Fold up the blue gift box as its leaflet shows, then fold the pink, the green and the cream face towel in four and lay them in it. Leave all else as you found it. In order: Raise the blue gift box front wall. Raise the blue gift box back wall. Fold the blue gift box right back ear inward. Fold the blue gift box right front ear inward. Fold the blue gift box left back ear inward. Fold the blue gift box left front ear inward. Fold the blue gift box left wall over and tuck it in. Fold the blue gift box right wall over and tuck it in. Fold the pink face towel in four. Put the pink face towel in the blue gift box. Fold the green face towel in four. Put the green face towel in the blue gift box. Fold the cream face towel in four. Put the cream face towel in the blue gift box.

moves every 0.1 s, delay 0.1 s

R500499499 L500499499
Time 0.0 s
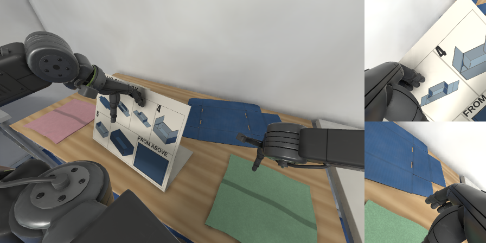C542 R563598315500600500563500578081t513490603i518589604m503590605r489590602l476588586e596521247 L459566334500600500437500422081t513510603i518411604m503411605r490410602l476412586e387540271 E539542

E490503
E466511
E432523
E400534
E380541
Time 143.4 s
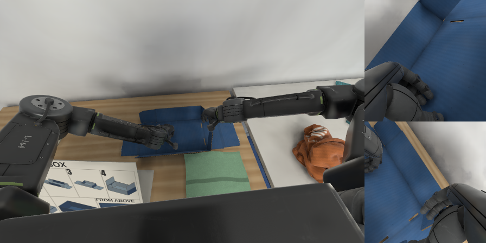C557 R528632331504600491456510589038t513513605i518564605m504563605r489566603l476565592e605557298 L485659329500600499471499404022t515482606i518448606m503447605r490447602l476446592e415573299 E494557

R489502517504500501500t500510500i500494500m500495500r500489500l500493500 L497504517t496486497
R489502517504499502500t500509500i500494500m500495500r500494500l500495500 L497504518t496485497
R489502517t500505499i500496499r500496500l501497500e490501508 L497504518t497485496e505499503
R490502516503499502500t500499500i500499500m500499500e490500508 L497503517t498488497i500498500e505498503
R491501514503500501500t500503499i500498500m500499500 L497503515e505498503
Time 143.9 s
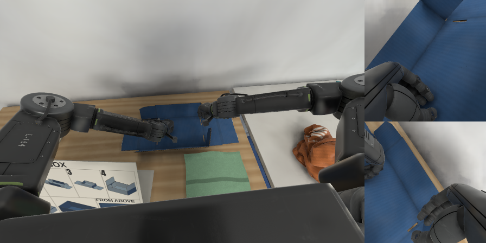C557 R524633339502600496455505589015t513525604i518553605m504553605r489553603l477555592e601558302 L484659336500600499471499404007t511470603i517452604m503448604r490447602l476446592e416572300 E494557

R491501512503499501500t501516495i499492498m500496499 L497502513t501500500i500493501e504499502
R492501510503499501500t500502500i500499500m500499500 L498502511t502505502i500492502m500498502e505500502
R494501509 L498502509t502507502i500491502e504499502
R496500506 L499502506t501506502m501497502
R498500503 Lt500505501i500494502
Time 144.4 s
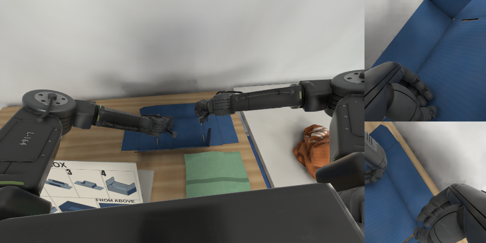C557 R520634344501600499454501589010t513529604i518551605m504552605r489553603l477554592e598558304 L483659341500600500471500404010t513471604i517448605m503449605r490447602l476446592e418571301 E494557

L499503501
Li500497501
hold
Li501497501
R498502497 L499498499m499498501
R496504494 L499491499
R493507491500501500500 L499481499500499500500
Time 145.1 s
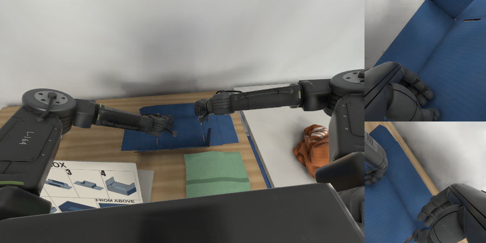C557 R520634344500600500454500589013t513527604i518552605m504552605r489553603l477554592e597559304 L483659342500600500471500404014t513474604i518447606m504448606r490447602l476446592e418570301 E494557

R491509489 L499473499499499500500t500499500i500502500m500501500
R490511487 L496468500498498501500i499503499m500501499
R490513486 L492466502496497501500e494469503
R490516486500501500500 L486466505494496502500m500501499
R490518487 L482466507493495502500i500501500
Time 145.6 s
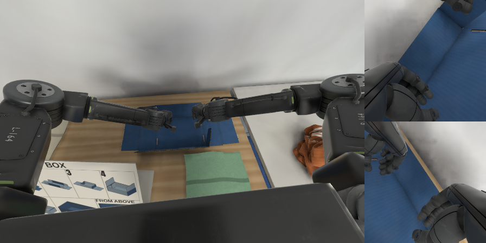C557 R517638340500600500454501589013t513527604i518552605m504552605r489553603l477554592e595563305 L482649342499600498473498404014t513474605i518447605m503447605r490447602l476446592e415562301 E494557

R490520487 L477469509493495502500
R490521489501501500500 L472471510493494502500
R490522489 L469477512492493501500
R492522491e489515502 L467482514491492501500
R493522492 L468487517490491501500
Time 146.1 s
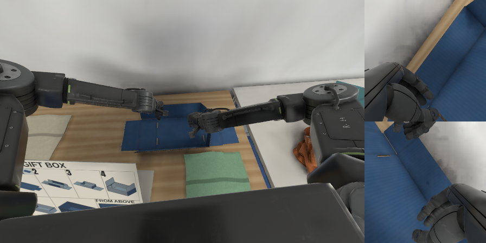C557 R513647335500600500456500590013t513527604i518552605m504552605r489553603l477554592e591570306 L472636346498599487481487403013t513474605i518448605m503448605r490447602l476446592e410549300 E494557

R495522494 L468490519491491501500
R496521495 L470493519492492501500e499493499
R498520497 L472494518493493501500e501495500
R499517498 L475496516494494501500
R500516499 L479497514495495501500
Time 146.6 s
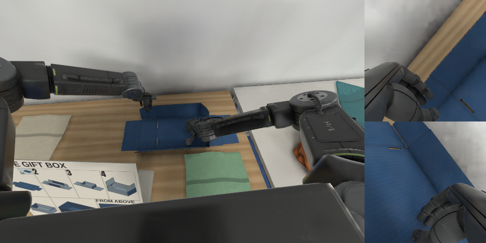C557 R510656333500600500456500590013t513527604i518552605m504552605r489553603l477554592e587576306 L459632353499597474493474404013t513474605i518448605m503448605r490447602l476446592e408545298 E494557

R500510499 L485498509496496501500
L492499504
R501505499
hold
hold
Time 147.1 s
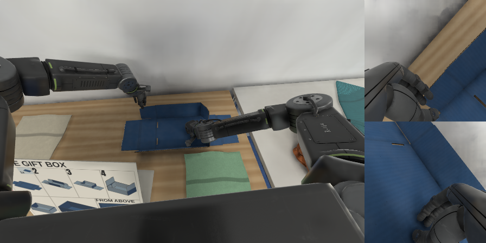C557 R510659333500600500456500590013t512527604i518552605m504552605r489553603l477554592e587578306 L453631357500595469499469405013t513474605i518448605m503448605r490447602l476446592e408545299 E494557

L500500500
hold
Ri499501500 L500500501
hold
Rt501500501
R501505499500500500500i500501501
hold
L500500500
hold
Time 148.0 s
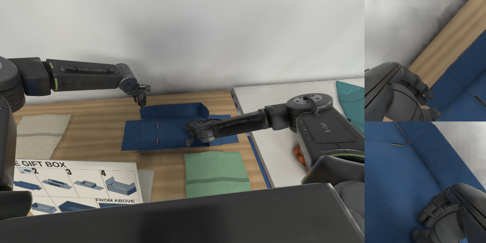C557 R510659333500600500456500590013t512527605i517552606m504552605r489553603l477554592e587578306 L453631358500595469499469405013t513474605i518448605m503448605r490447602l476446592e409545299 E494557

Ri501501500 Lt501499500i500498500
Lt516493499i501489501m500493503r499498501
Rt502499500 Lt535478490i503459496m500476505r498487503l498494500
Ri500501500 Lt540464477i504443484m500442495r497462500l495481499
Lt526454466i503451480m500434480r497446489l491465491
Lt500456465i502470481m501453480r498450481l491462484
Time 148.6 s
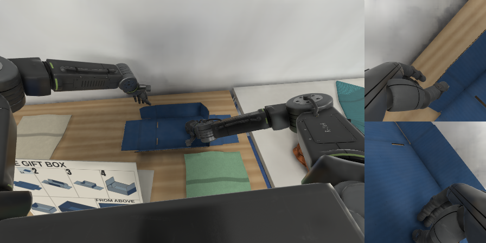C557 R510659333500600500456500590013t512527604i518552605m504552605r489553603l477554592e587578306 L453631358500595469499469405031t552449592i521402599m503408609r487423605l473434592e409546299 E494557

Lt490470475i501487489m501477483l494473484
Lt495489490i500497497m500496496r499489491l498488491
Lt497500502i501505504m500511508r499497497l499494494
Lt496508511i502512510m500556517r501528514l501508506
Lt489513514i502515512m501586491r504571504l508543511
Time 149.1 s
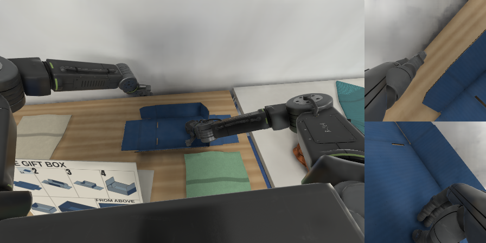C557 R510659333500600500456500590013t512527604i518552605m504552605r489553603l477554592e587578306 L453631358500595469499469405019t550415565i522386587m504381595r485384587l466400575e409546299 E494557

Lt481517513i502517511m501576456r506582470l515567489
Lt482513508r505555448l514556465
Lt488506502i500508504l510525462
Rt503499501 Lt495502499i500505502m500500492l504504480
Lt499502500m500499495l501500495
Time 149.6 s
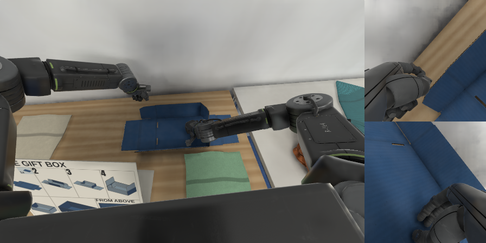C557 R510659333500600500456500590013t512527604i518552605m504552605r489553603l477554592e587578306 L453631358500595469499469405000t528432579i525405601m505467558r492469551l481469551e409546299 E494557

Ri500502501 L500501500i500502501l500500496
L498506500l500500498
L496511500500499500500
L494515500499499500500l500500499
L492517500499498500500
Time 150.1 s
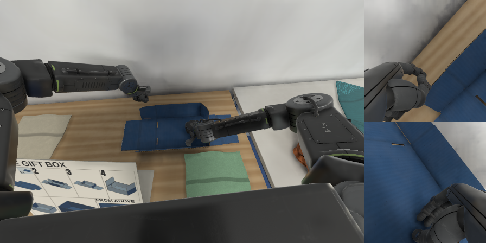C557 R510659333500600500456500590013t512527605i518552606m504552605r489553603l477554592e587578306 L452633358500595469499469405000t527434580i524408602m505466554r492469549l481469547e409547299 E494557

L491520500498498500500
L491521500498497500500
L491523500498497500500
Rt503499500i500502500 L491522499497496500500e501520499
L491518496496496500500e499519498
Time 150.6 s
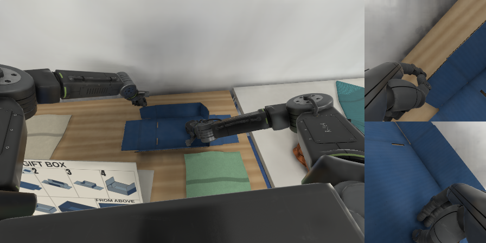C557 R510659333500600500456500590013t512527605i518552606m504552605r489553603l477554592e587578306 L448642358501594466503466406000t527434580i524408602m505466554r492469549l481469546e409552300 E494557

L493512491495496500500e497513497
L497502483495497500500e493502496
L501494476496499500500e490493495
L503490472496500500500e487489493
L505490470496500500500e488489493
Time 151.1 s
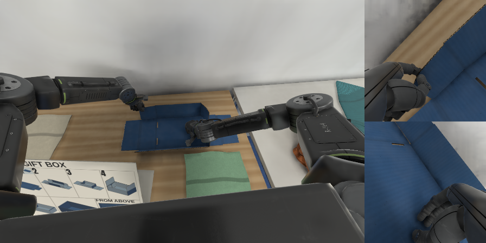C557 R510659333500600500456500590013t513526604i518552605m504552605r489553603l477554592e587578306 L447645352503592460507460409000t527434580i524408602m505466554r492469549l481469546e407556298 E494557

L509491470e490491494
R501505499t503499501 L513492471498499500500e494490496
L519493475499498499500
Ri499502501 L523494479501497500500
L527497483502496500500
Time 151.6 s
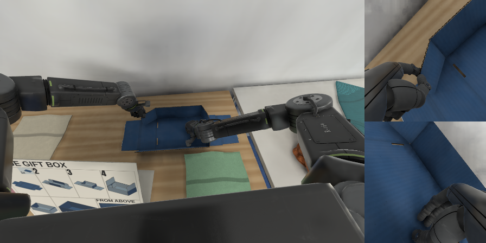C557 R510659333500600500456500590014t513526604i518552605m504552605r489553603l477554592e587578306 L451642341503590457508457410000t527434580i524407601m505466554r492469549l481469546e403552296 E494557

L529500487504496500500i500502501
Ri500501500 L529503490505496500500
L529506494506496500500
L528508498506496501500i501501500
L526509501505497501500e522508512
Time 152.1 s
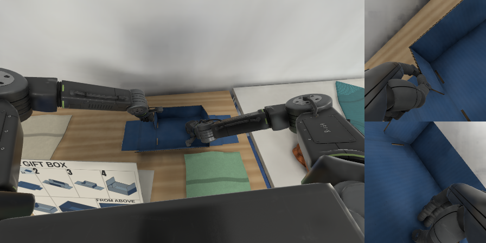C557 R510660333500600500456500590013t513527605i517553605m504552605r489553603l477554592e587578306 L464643336506593464514464408000t527434580i523408602m505466554r492469549l481469546e407553298 E494557

L524509504505497501500
L522509506504496501500
L519508508504495500500i501499500
L517507509504496500500
Ri501500500 L514506509503496500500i502499500
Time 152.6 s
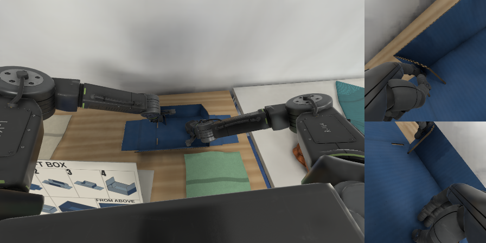C557 R510659333500600500456500590013t513527605i517553605m504552605r489553603l477554592e586578306 L473646338506595470520470407000t527434579i524409602m505466554r492469549l481469546e416556303 E494557

L511505508502497501500
L507503506
L503502502501499500500
Rt502498500 Li500499499
hold
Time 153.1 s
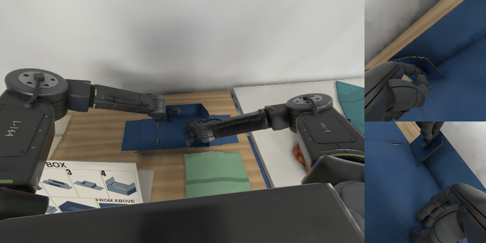C557 R510659333500600500456500590013t513527605i518553605m504552605r489553603l477554592e586578306 L477648341507596473524472407000t527434579i525408602m505466554r492469549l481469546e420559305 E494557

Ri499499500
Ri499499501
Rt501503500i499499500m500499500
Rt501510497i500496498m500497499 L497497498499501500500
Rt501517494i500493497m500496498 L492494495498503500500i500499500
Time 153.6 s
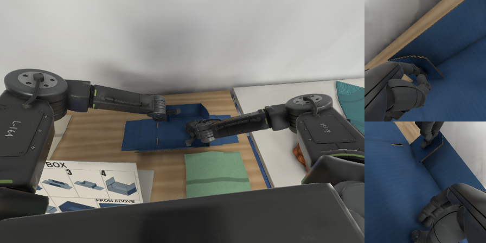C557 R510659333500600500456500590014t513526604i517551605m504552605r489553603l477554592e587578306 L477648341507596473524472407000t527434579i525408602m505466554r492469549l481469546e420559304 E494557

Rt501513496i500494498m500497499 L486491493496505499500
Rm500499500 L482489491495506499500e481487493
Rt499489504i500506503m500504502 L478488492494507499500i500499500e480485492
Ri500508503m500506503 L476487493494507499500e480486491
Ri500509503m500507503 L474487496493507499500e478487489
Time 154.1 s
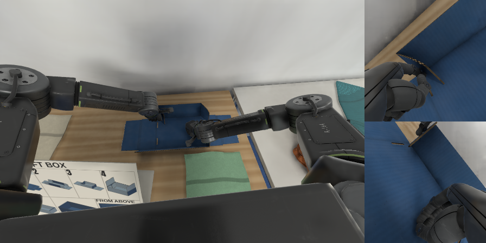C557 R510660333500600500456500590000t513535602i517546603m504548604r489553603l477554592e587579305 L470644338506594467516467407000t527434579i524407602m505466554r492469549l481469546e414555302 E494557

Rt499491502i500510502 L472487498492507499500e479488489
Rt499491502i500510502m499506502 L471487497492507499500i500501500e480490489
Rt499490502m499506502e500502500 L471487493491507499500e480490488
Rt500490502i501509502m499506502 L474489484491506499500
Rt500490502i501508502 L477491476491505500500
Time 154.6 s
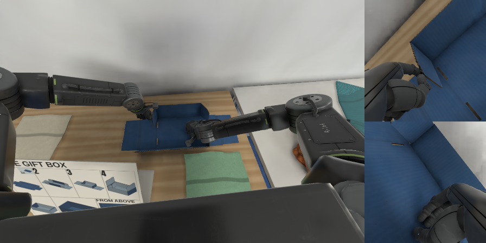C557 R510660333500600500456500590009t513530603i517551604m503552605r489553603l477554592e587579306 L458638336503590456506456410000t527434579i524408602m505466554r492469549l481469546e405550297 E494557

Rm500505502 L481493469492505500500
Rt500491502i501508502 L483494465492505500500
Rt500491502 L485494462492505500500
Rm500504502 L486494460492505500500e478501480
Rt499491502i500507502 L487493459492506501500e480504480
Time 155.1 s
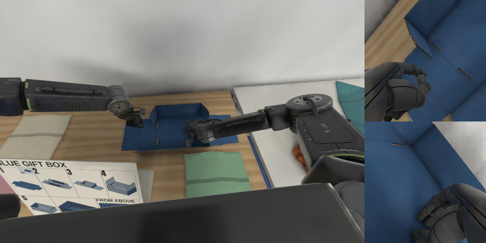C557 R510659333500600500456499590013t513527604i518553605m503553605r489553603l477554592e587578306 L450635323500585447500447415000t527434579i524408602m505466554r492469549l481469546e396547290 E494557

Ri500506502 L489494457492507501500e481504480
L491496456493507501500e484500482
Ri500505502 L493497455493506501500
Rm500502501 L496502456495506500500
Ri500505501 L500508457496506500500
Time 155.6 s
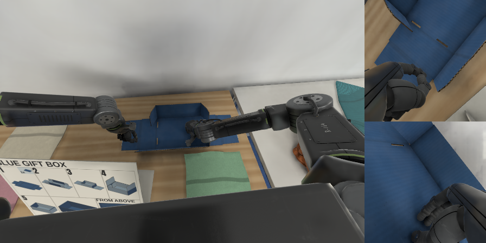C557 R510659334500600501456499590017t512524605i518553606m503554606r489553603l477554592e587578306 L445633303494579438492438422000t527434579i524408602m505466554r492469549l481469546e388547281 E494557

Rt500495501m500501501e498502500 L504516468497507500500e496517495
Rt500496501 L505523485499508500500e502521502
Rt500497501m500500501 L505522508501509500500
Ri501504500m500499500 L503515527503510500500
Rt500498500i501503500 L503506538506511499500i500497499
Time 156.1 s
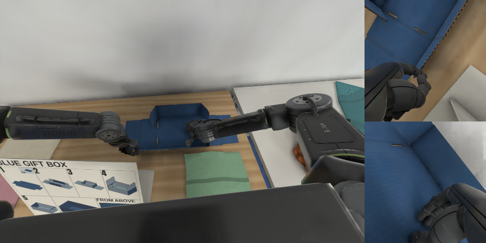C557 R510659334500600501456499590018t512524605i518555606m503554606r489553603l477554592e587578306 L446640296487577438483437424000t527434579i524416604m505466554r492469549l481469546e386554280 E494557

Rt500498500 L503502541507512498500i501490498
Ri500499499m500498499 L506502537508513498500i502482496
Rt501499500 L510504529507513497500
Ri500498499 L514504520507514497500i505480494
Rt502501500i500497500 L514500515508513497500i504488495
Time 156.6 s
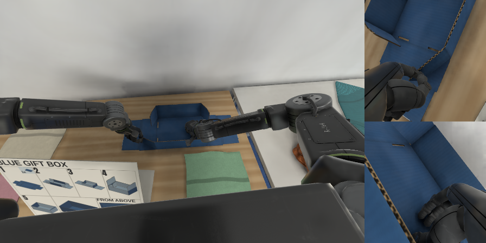C557 R510659334500600500456500590018t512523605i518555605m503553605r489553603l477554592e587578306 L448641311480584450467446422000t527434580i522412604m505466554r492469549l481469546e390554284 E494557

L513499512509513496500i504490495
Rt501502500 L512500510508512496500i503492496e505499505
Ri499498500 L512502509508512495500i502495497
Rt501503500i499497500 L512503508507512495500i501498499
L513505506507512495500
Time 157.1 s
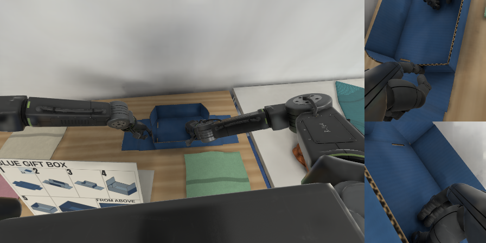C557 R510659334500600500456500590017t512524605i518554606m503552605r489553603l477554592e587578306 L453642316477590463452456424000t527434580i526401599m505466554r492469549l481469546e392555287 E494557

Rt501504500i500497499 L514505505506511496500i500501501
Ri500497499 L515506503505511496500
Rt502505499 L517507502504511496500i499501501
Ri500501500 L517507500503511497500
Rt502504499 L516507499503510497500i500501500
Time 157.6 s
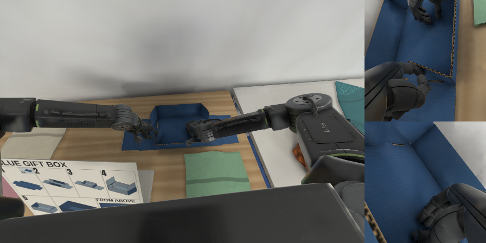C557 R510660333500600500456500590014t512525605i518551605m503552605r489553603l477554592e587578306 L459644318477594476435467431000t527434580i525403600m505466554r492469549l481469546e394557288 E494557

L515507498503510498500
Rt502505499 L515507496502509498500i500501500
L515507494501509499500i500503501
L515506491500508499500i500503501
L512505492500506499500i500504501
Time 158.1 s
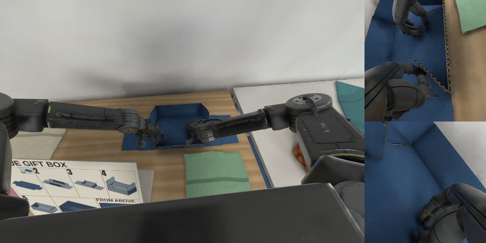C557 R510660333500600500456500590014t512525605i518552605m503552605r489553603l477554592e586578306 L465647318477596481426470439000t527434580i524405601m505466554r492469549l481469546e397560291 E494557

L507503495
Rt502506499
hold
L500500499i501500500
Ri500501501
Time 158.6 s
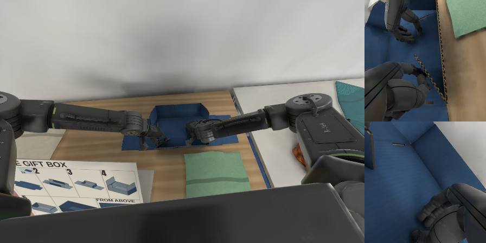C557 R510660333500600500456500590014t512525605i518552605m503552605r489553603l477554592e586578306 L468648316477596483423471443000t527434580i524409602m505466554r492469549l481469546e399561292 E494557

L499500500
Rt502507499 L497498502499497501500
L494496504499494502500
Ri500502500 L491494505498491502500
L490493505498490502500e497492499
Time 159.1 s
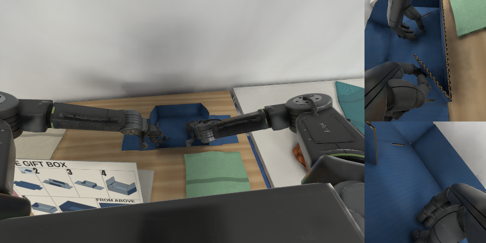C557 R510660333500600500456500590014t513525605i518551606m503552605r489553603l477554592e586578306 L467648316477595481426470440000t527434580i524409602m505466554r492469549l481469546e398561292 E494557

Ri500502500 L489493505498488502500i501500501
Rt502507499 L488492504498487503500
L487490501498486503500i500500501
L485489498497486503500
Rt502507498 L484489494496485502500i500499499
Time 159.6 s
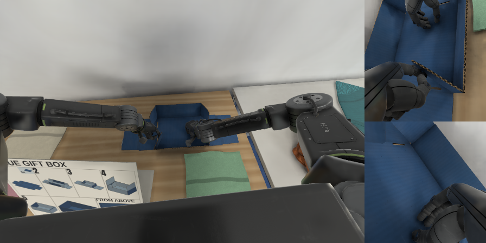C557 R510659333500600499456501590014t513526605i518553605m503552605r489553603l477554592e586578306 L462644318477594474439466429000t527434580i525409603m505466554r492469549l481469546e396558290 E494557

L484488493496484502500i500499499
L488485494496484503500
L492480499496483503500
L497474508495483503500
L500470518495482502500
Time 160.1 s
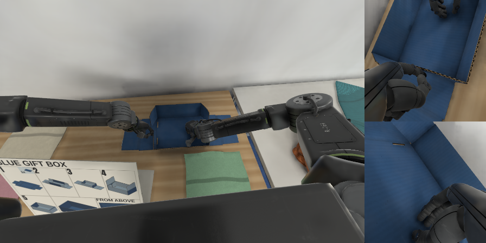C557 R510659333500600500456500590014t512526605i518553605m503552605r489553603l477554592e587578306 L457637315482591464459459418000t527434580i524408602m505466554r492469549l481469546e392555287 E494557

Rt502508498 L503475528496482502500e511486512
L505483536497482501500e517490516
Ri501500500 L508492543498483501500e523496521
L511496548498484500500e527501522
Rt500499500 L513499550499486500500e529504522
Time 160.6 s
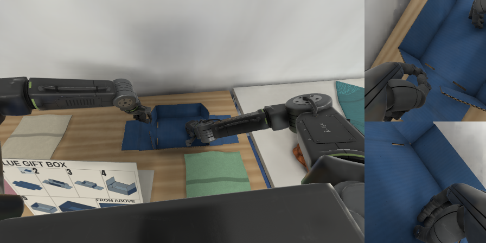C557 R510660334500600500456500590006t514532603i518551605m503551605r489553603l477554592e587578306 L458629327490589455480454413000t527434580i524408602m505466554r492469549l481469546e397550291 E494557

Rt499496501i500503502m500503501 L513500550500487500500e533506523
Rt499495501i500504502 L511502548500488501500
Rt499494502 L509504547501489500500
Rt499495501m500502501 L508510544501489500500
Rt499495501i500505501 L506518538501491500500
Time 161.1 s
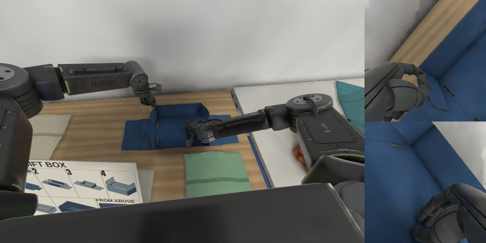C557 R510659333500600501456499590009t514530604i518550605m503552605r489553603l477554592e587578306 L464629350500588452499452412000t527434580i524408602m505466554r492469549l481469546e410552300 E494557

L504527525501493500500
Rt499494501i500506501 L503532511
Rt498494502i500506502 L503528495
Rt498493502 L502518484e497505498
Ri500506502 L502508476
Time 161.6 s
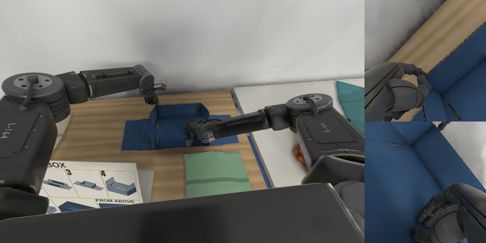C557 R510659333500600501456499590010t513529604i518551605m503552605r489553603l477554592e587578305 L466640357504588453506452412000t527434580i525407602m505466554r492469549l481469546e420561304 E494557

Rt498492502i500507502m500501501 L501501476
Rt498492502 L501500483
Rt498491502 L501499491500499500500
Ri500508502 L501500497i499502501
Rt498490501i501508501
